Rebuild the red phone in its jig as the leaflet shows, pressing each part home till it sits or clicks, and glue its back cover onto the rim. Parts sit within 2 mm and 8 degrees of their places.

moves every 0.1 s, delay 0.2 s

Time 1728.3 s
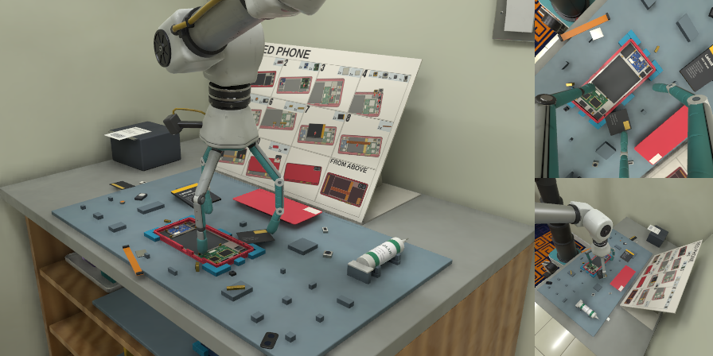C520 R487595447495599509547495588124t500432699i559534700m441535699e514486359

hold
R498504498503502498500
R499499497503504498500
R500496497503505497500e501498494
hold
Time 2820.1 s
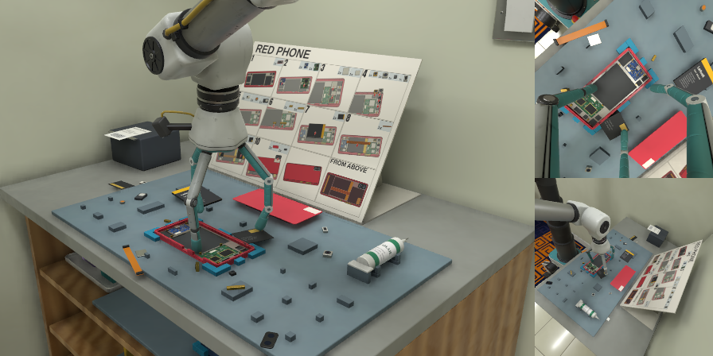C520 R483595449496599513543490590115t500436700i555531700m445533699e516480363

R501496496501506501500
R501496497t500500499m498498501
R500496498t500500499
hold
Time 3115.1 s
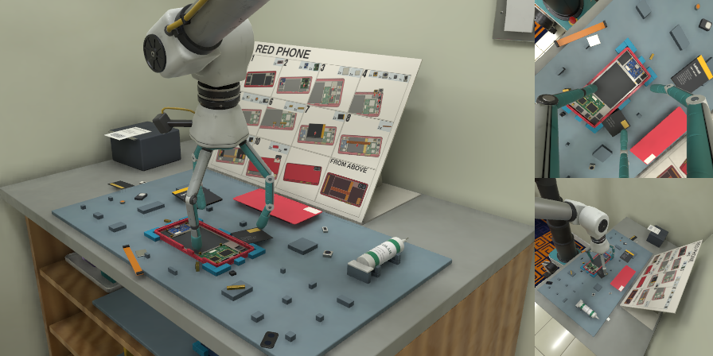C520 R484594448496599515546489588115t500436700i555531700m445532700e517477363

R496508501499494501500
Re500498507
Rm503502501
Rm505503501
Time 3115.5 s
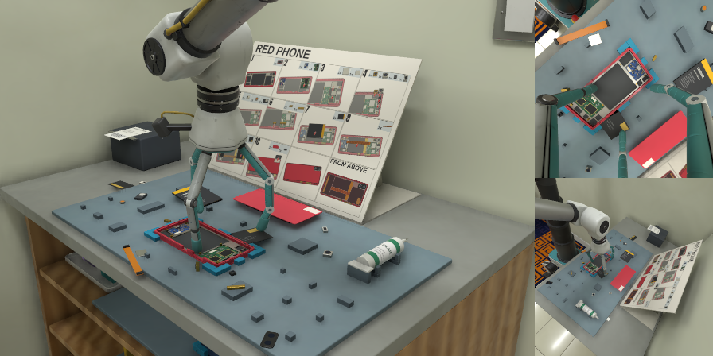C520 R483596449495599514542490590116t500436699i555531700m441530698e516478365

R498507499501499501500m506503502
Rm506504502
Rm507504502
Rm508505502
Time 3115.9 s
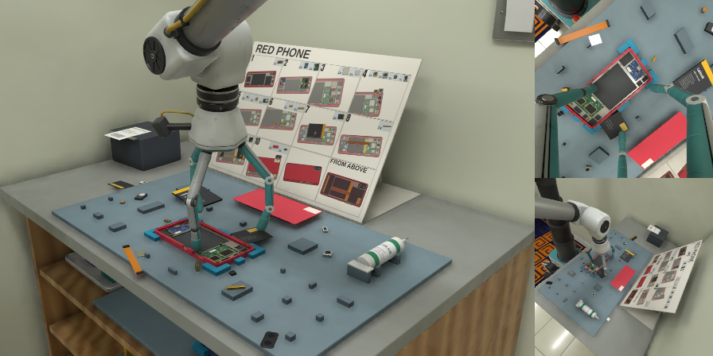C520 R483595449496599513542490590117t500436699i555531700m441530699e516477366

hold
Rm509505502
R498509499t500500501
hold
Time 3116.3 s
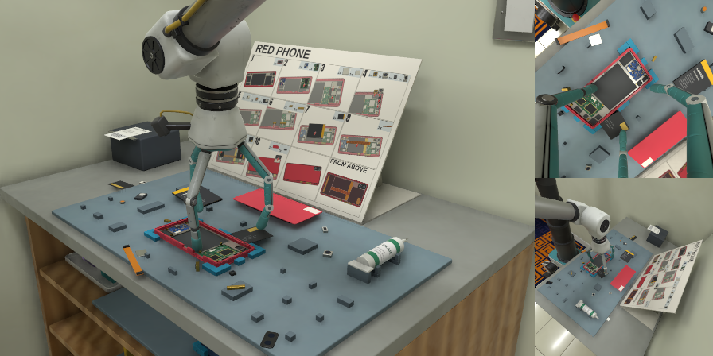C520 R483595449496599513542489590116t500436699i555531700m442532699e516477366

Rm508503501
Rm507502501
hold
Rt500501500
Rm505500501
Rm505499501
R498505498501500501500m504498502
R500499497501504501500t500502501m503498502
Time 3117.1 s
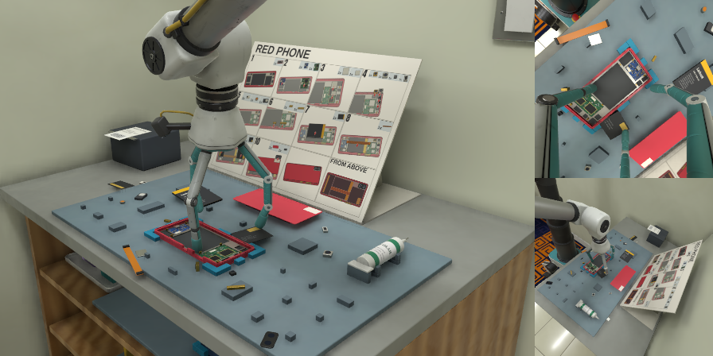C520 R483595449496599514542489590115t500435699i555531700m446535699e516477366

R500496497501505501500m503497502
R500496497m501496501
Rm499497500
Rt500499499m497499499
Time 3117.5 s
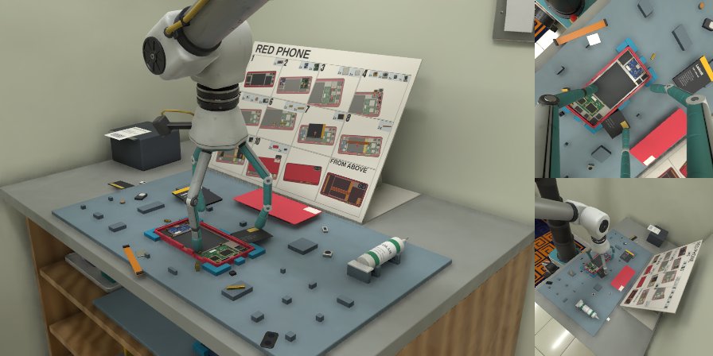C520 R484595448496599514545489589112t500437700i555531700m449533701e516477364

Rm496500498
Rm497501499
R498501500
R498506499
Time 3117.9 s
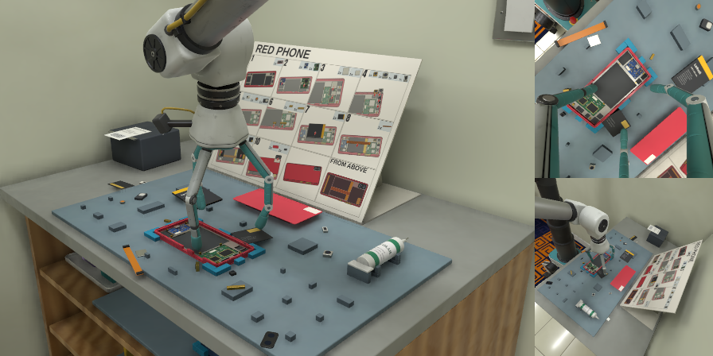C520 R484594448496599515546489588114t500436699i555531700m446531700e517477363

R498510500
R497511500500497500500
R496508501500494500500
R496508501499494501500m500501500
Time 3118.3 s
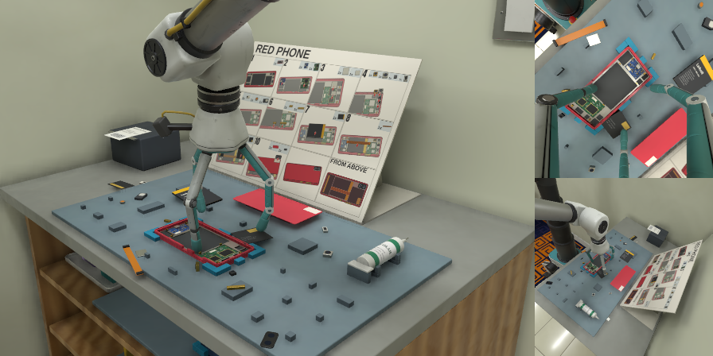C520 R484595448496599515546489588115t500435699i555531700m445532699e517477363

hold
Rm503502501
hold
Rt500501501m505502502
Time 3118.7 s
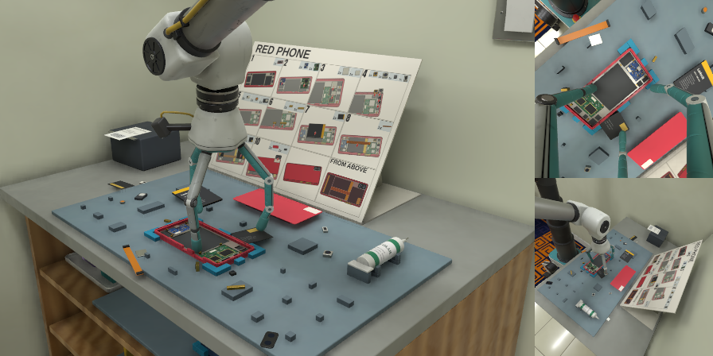C520 R483596449496599513541490590117t500435699i555531700m442531698e516477365

Rm505502502
Rm505502502
Rm505502502
Rt500502501m506502502
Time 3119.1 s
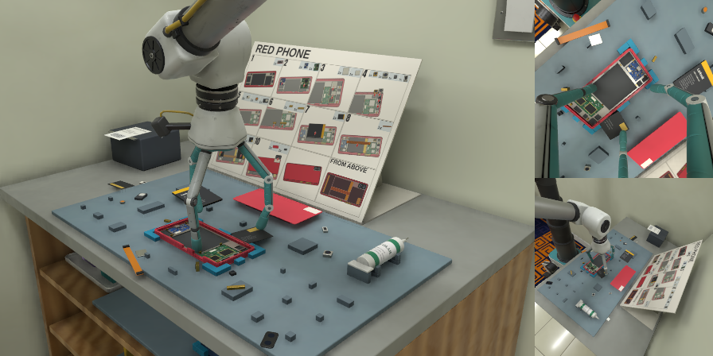C520 R483595449496599513541490590117t500435699i555531700m442532699e516477366

hold
hold
hold
Rm506501501
Rt500503500
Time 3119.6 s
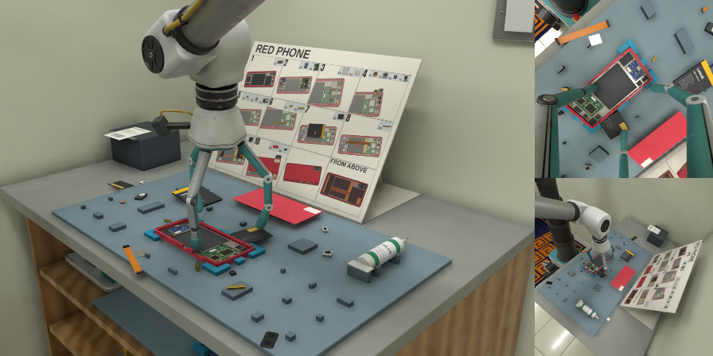C520 R483595449496599513542490590116t500435700i555531700m444533699e516477366

hold
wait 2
R498507498501500502500
R499502498501502502500m504500502
R500497497502505501500
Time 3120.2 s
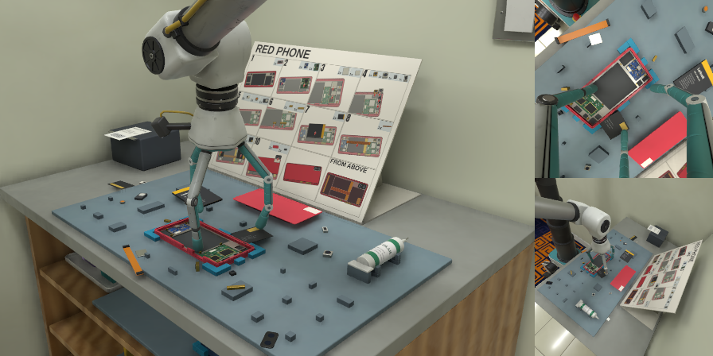C520 R483595449496599513541490590115t500436699i555531700m445533699e516477366

R500496497m503498501
hold
Rt500498500m499498499
Rm497500499
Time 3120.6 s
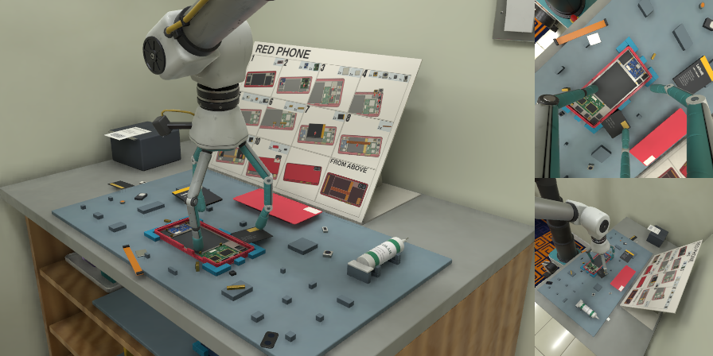C520 R484595448497599514545489589112t500438700i555531700m448534701e516477364

R498500500m496500499
hold
R498503500
R498508500
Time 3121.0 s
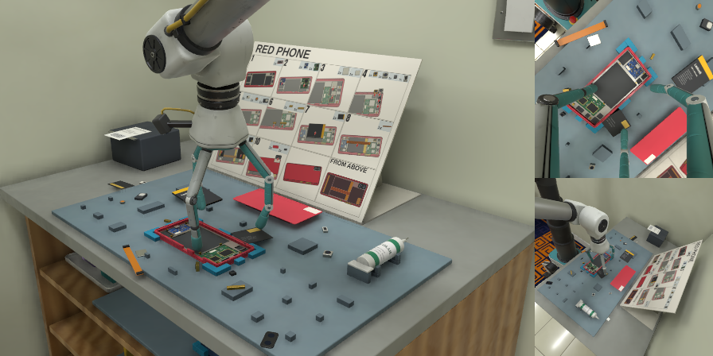C520 R484594448496599515546489588114t500436700i555531700m445532700e517477363

R498511500499499500500
R496509501499496501500
R496508501499494501500
hold
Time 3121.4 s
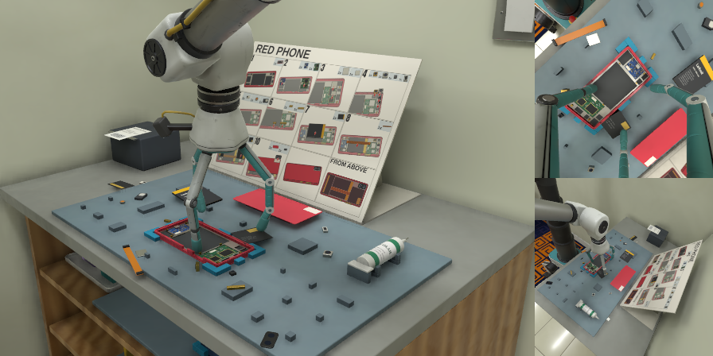C520 R484595448496599514545489588115t500436700i555531700m444532699e516478364

hold
R498507499m504503501
Rm505504502
Rm506504502
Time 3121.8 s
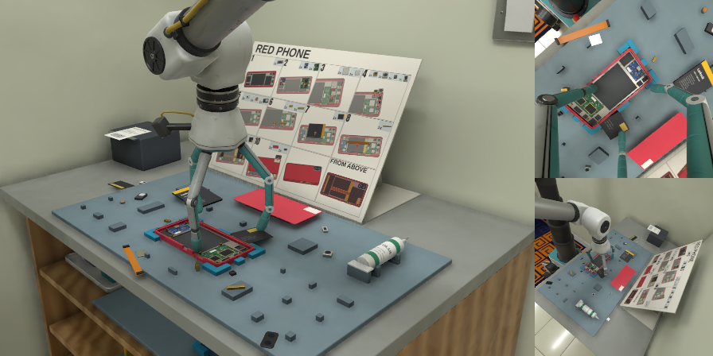C520 R483595449496599513542490590116t500436699i555531700m441530698e516477365

Rm507504502
Rm507505502
Rm508505502
hold
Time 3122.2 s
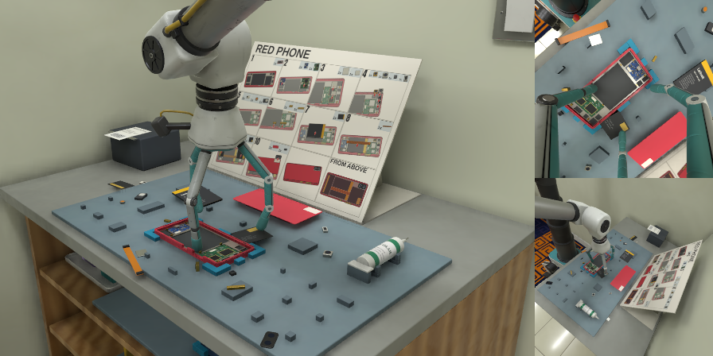C520 R483595449496599513542490590116t500436699i555531700m441530699e516477366

Rm509505502
hold
Rm508505501
hold
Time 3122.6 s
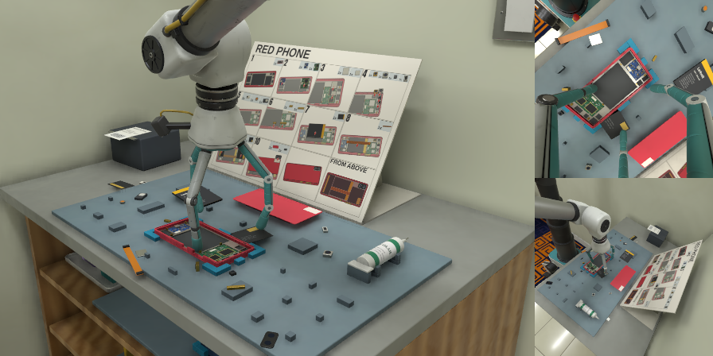C520 R483595449496599513542490590115t500436699i555531700m444532700e516477366

Rm507503501
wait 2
Rm505501501
R498505498501501502500m504500502e500499500
R499499497501504501500m503499502
R500496497502505501500m502498501
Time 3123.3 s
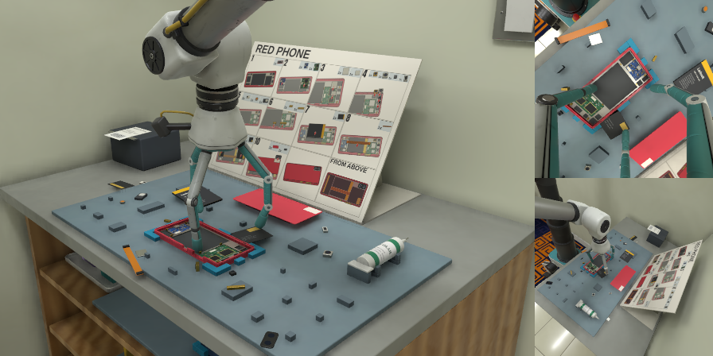C520 R483595449496599513542490590115t500436699i555531700m447535699e516477365

Rm501497501
Rm499496500
Rm497498499
Rm496499499
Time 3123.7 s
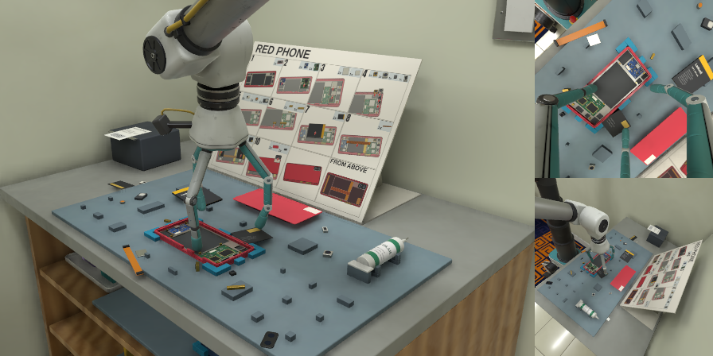C520 R484594448496599515546489588113t500436700i555531700m449533701e517477364

hold
hold
R498505499
R498509500499500500500
R497511500499497500500
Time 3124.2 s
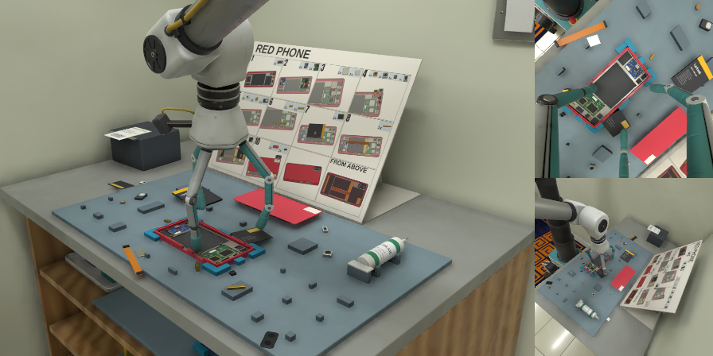C520 R484594448496599515546488588115t500436700i555531700m445532700e517477363

R496508501499494500500
R496508501
R497507500500496501500m501502500
R498507500m503503501
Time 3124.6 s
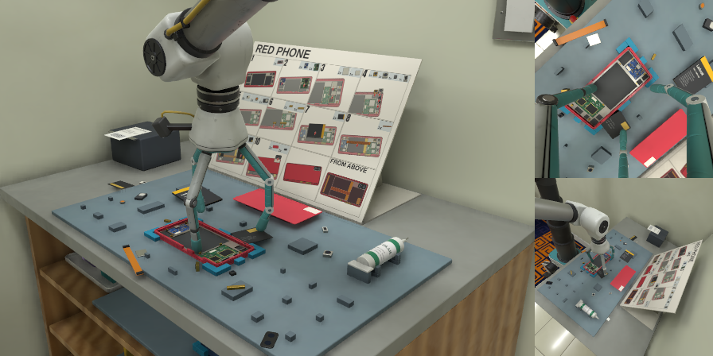C520 R483595448496599514544489589116t500436700i555531700m443531699e516477365

Rt500501500m504504501
Rm505504501
hold
Rm506504502
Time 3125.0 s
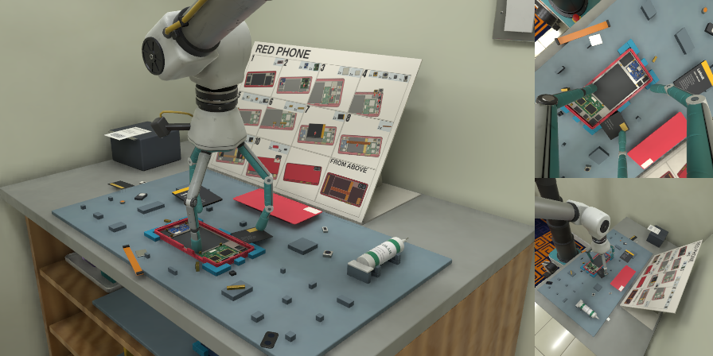C520 R483595449496599513541490590116t500436699i555531700m441530699e516477366

hold
hold
Rm505502502
Rm505502502
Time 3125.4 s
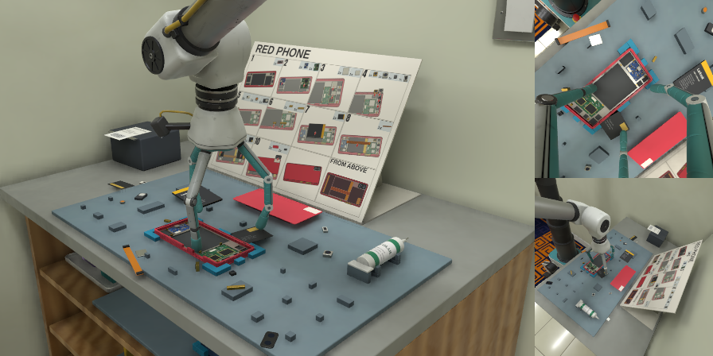C520 R483595449496599513542490590116t500435699i555531700m443532699e516477366

Rt500502501
Rm505501501
hold
Rm505500501
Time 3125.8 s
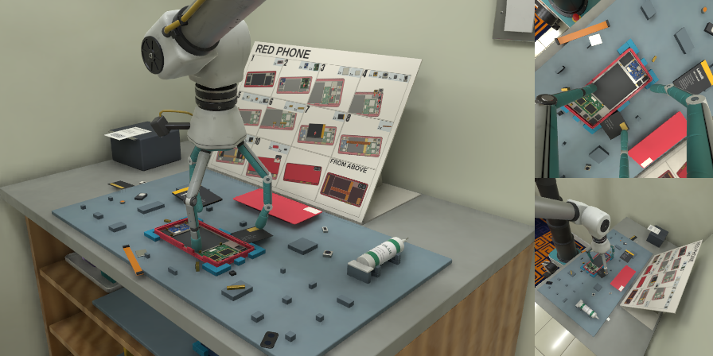C520 R483595449496599513542489590116t500435699i555531700m444533700e516477366

hold
Rt500503501
R499507498501500502500m504499501
R500502497501502502500
R500497497501505501500t500503500m504498501
R500496497m502497501
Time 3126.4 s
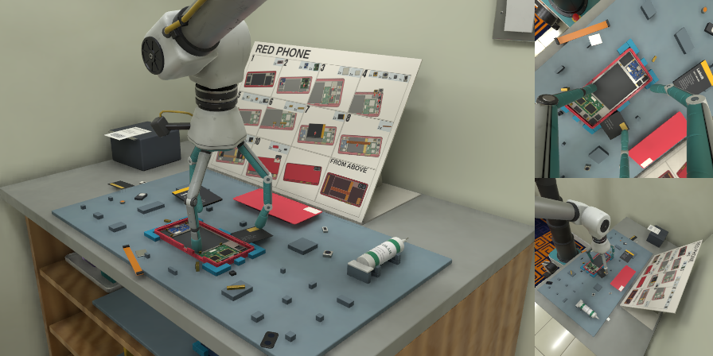C520 R483595449496599513542489590116t500435700i555531700m445534699e516477366

hold
Rt500498500m498499500
Rm497500500
Rm497500499
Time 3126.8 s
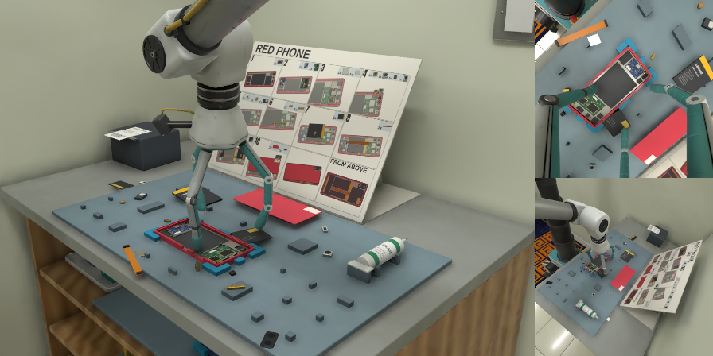C520 R484594448496599514546489588111t500438700i555531700m448532700e517477363

hold
R498503500
R498508500
R498511500500499500500
R497510501500496501500
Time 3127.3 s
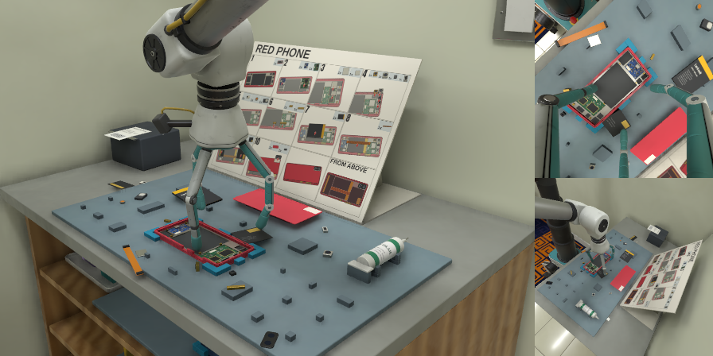C520 R484594448496599514546489588114t500436700i555531700m445532699e517477363

R496508501500494501500
Rm500501501
Rm502502501
Rm504504502
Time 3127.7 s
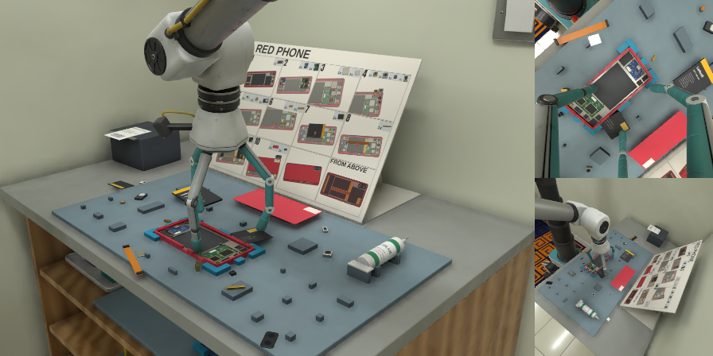C520 R483595449495599514542489590116t500436700i555531700m442530698e516477365

hold
R498508499m505505502
Rm506506502
Rt500500499
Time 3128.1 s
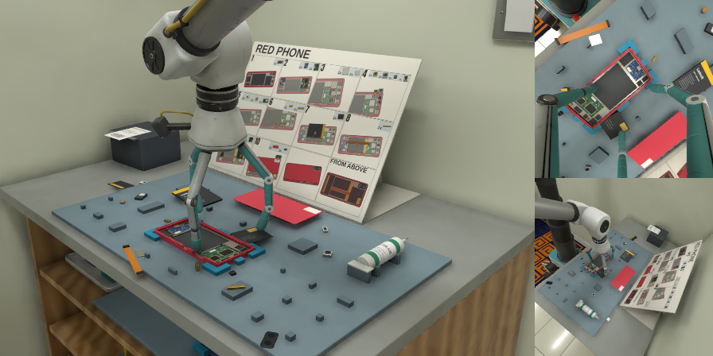C520 R483595449496599513542489590116t500436700i555531700m441529699e516477365

Rm507506502
Rt500499500m507506501
Rm507507501
Rm508507501
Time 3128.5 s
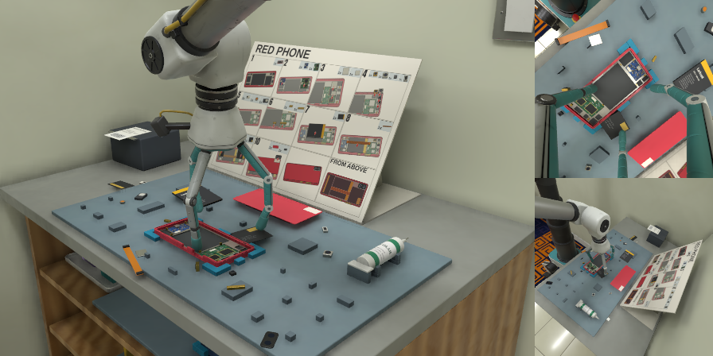C520 R483595449496599513542489590116t500436698i555531700m442530699e516477365

hold
Rt500500501
hold
Rm506504502
Rm505503502
Rm505502502
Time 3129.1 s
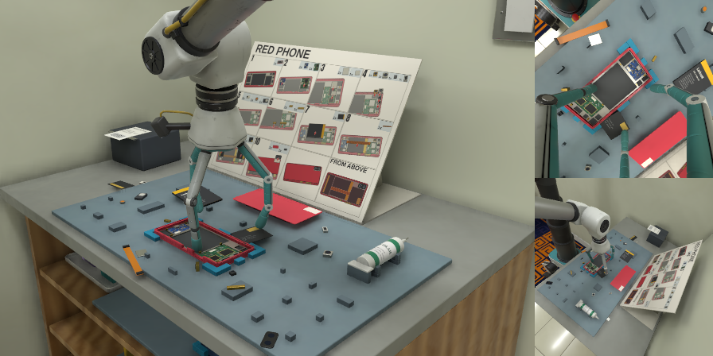C520 R483595449496599514542489590115t500436699i555531700m445535699e516477365

R499505498501501502500m504501502
R500499497501504501500m503500501e501497498
R500497497501505501500m502499501
hold
R498497498m499497500
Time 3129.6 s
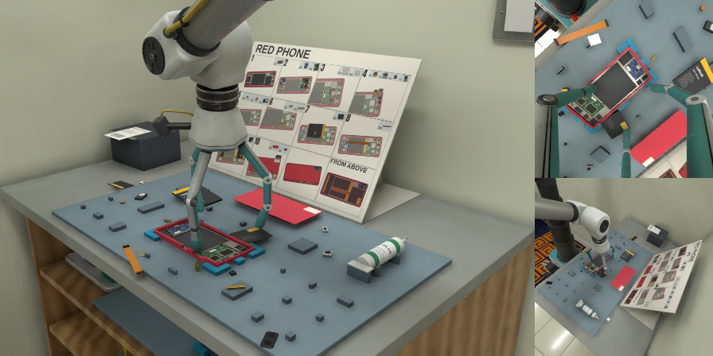C520 R483595449496599514544489589114t500436700i555531700m449537701e516477365

Rm497497499
Rm496497499
hold
R499501499
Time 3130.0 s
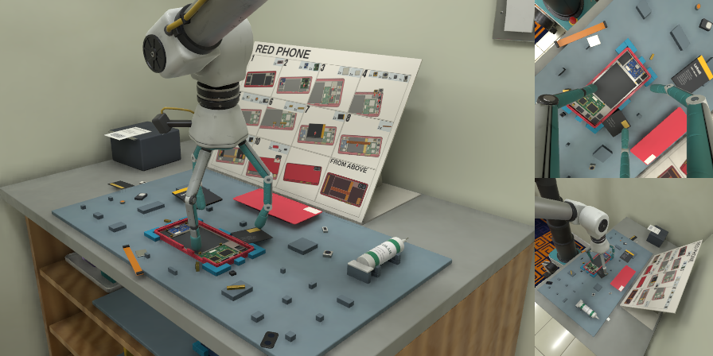C520 R483594448496599515546489588114t500436700i555531700m447533700e517476364

R499506499
R499510499
R497511500499497500500
R496508502499494500500
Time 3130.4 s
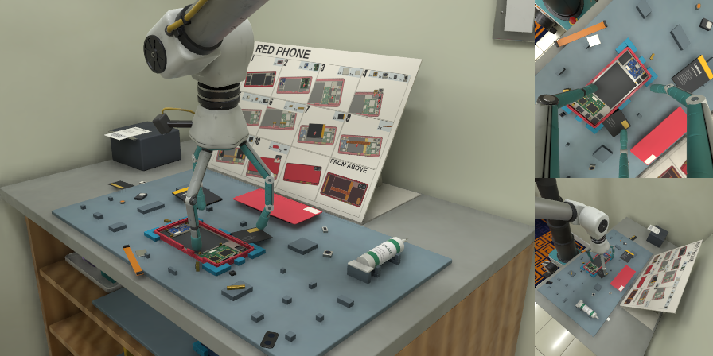C520 R484595448496599515546489588115t500436700i555531700m445532700e517476363

R496508501499494501500m500501500
hold
Rm504503501
Rt500501500m505504501
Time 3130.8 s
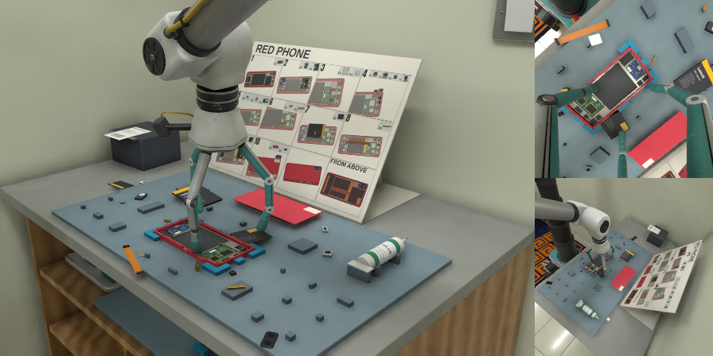C520 R483595449496599513542490590116t500435700i555531700m441529698e516477366

Rm505504502
Rm505504502
R498508499m506503502
hold
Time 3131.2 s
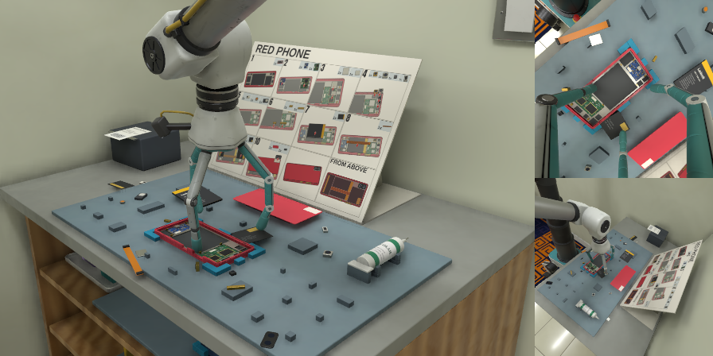C520 R483595449496599513542490590116t500435699i555531700m442531699e516477366

hold
Rm506502502
hold
Rt500502501
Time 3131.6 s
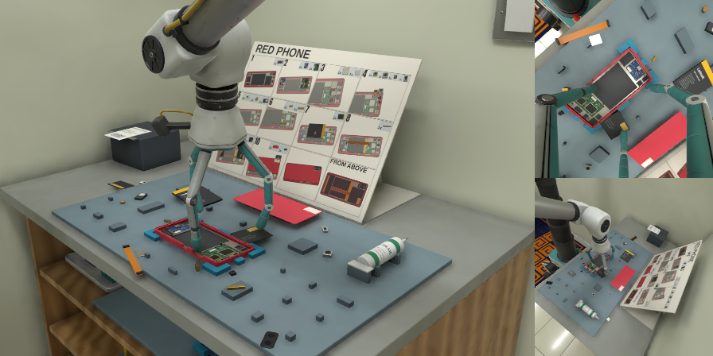C520 R483595449496599513542490590116t500435699i555531700m444533699e516477366

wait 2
Rm505500501
Rt500503500
hold
R498508498m505499501
R499502498501502502500
R500497497502505501500
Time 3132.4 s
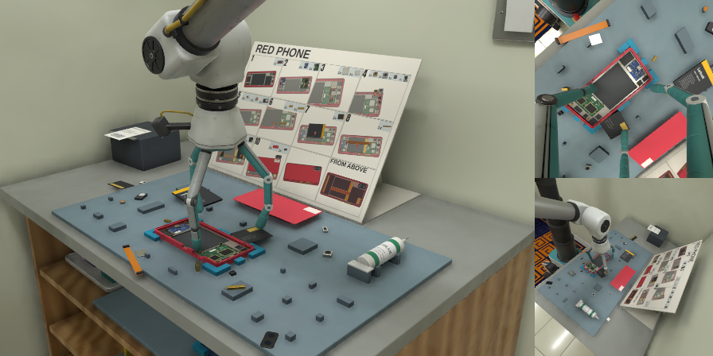C520 R483595449496599513542490590115t500436699i555531700m445534699e516477366

R500496497t500502501m503498502
Rt500500501m501497501
Rt500498500m499497500
Rm497499499
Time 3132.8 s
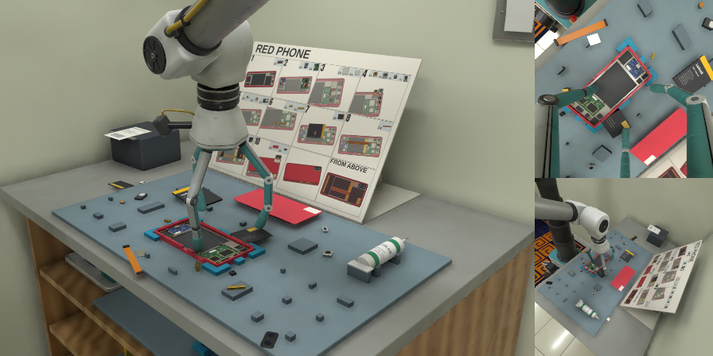C520 R484594448496599514545489588111t500438700i555531700m449533701e517477364

Rm496501499
hold
R498503500
R498507500
R498510500499499500500
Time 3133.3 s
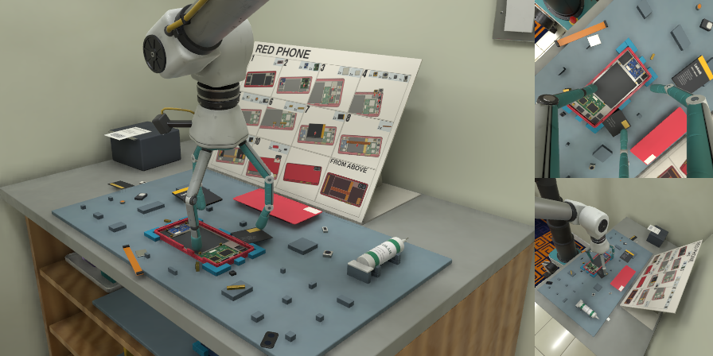C520 R484594448496599515546489588115t500436700i555531700m445532700e517477363

R497509501499496501500
R496508501499494501500
hold
hold
